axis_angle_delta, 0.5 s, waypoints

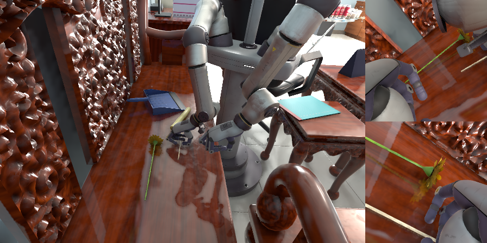R 415 -82 -3, 1 0 -100, 40 -92 1, 4, tips 17 32 113, 25 70 114, 5 37 99, -11 30 88. L 497 136 138, 0 0 -100, -60 80 0, 9, tips 17 -29 113, 25 -73 114, 6 -36 99, -11 -31 88. Camera 1071 358 679, -69 -45 -57, -58 82 5

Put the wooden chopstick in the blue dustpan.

right position: -0.2 -0.1 -0.5; rotation: 0.00 0.02 1.00 0.8; gripper: 0.4; thumb: 0.0 0.0 0.0; index: 0.0 0.0 0.0; middle: 0.0 0.0 0.0; ring: 0.0 0.0 -0.1
left position: 0.0 0.0 0.0; gripper: 0.9; thumb: 0.0 0.1 0.0; index: 0.0 0.0 0.0; middle: 0.0 0.0 0.0; ring: 0.0 0.0 0.0
